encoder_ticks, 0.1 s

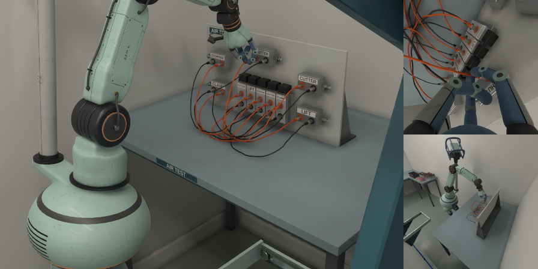R joints -5 12 91 -4 41 6, 582 43 254, 44 1 -90, 90 3 44, 14, tips 0 27 101, 8 4 143, -8 3 143. Torso joints 249. Base. Camera -644 -1115 778, 59 68 -43, 74 -67 -4
1989,2187,3088,2004,2518,2111,14,0,27,101,8,4,143,-8,3,143,249,0,0,2048

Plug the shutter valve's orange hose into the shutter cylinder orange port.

1989,2188,3084,2003,2521,2112,0,0,27,100,-4,-2,137,3,-1,137,249,0,0,2048
